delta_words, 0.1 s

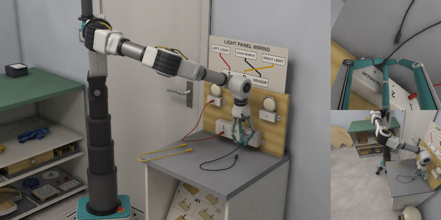R 352 878 1890, 9 99 11, -85 2 52, 6, tips 0 -14 199, 4 4 198, -8 4 197. Base. Camera 927, 0 35 94, 100 0 0

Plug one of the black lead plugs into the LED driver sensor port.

R right 3 up 2 away 2 tipaway 1 tipright 1 close 6t500516495i496488496m501492499 B500500500
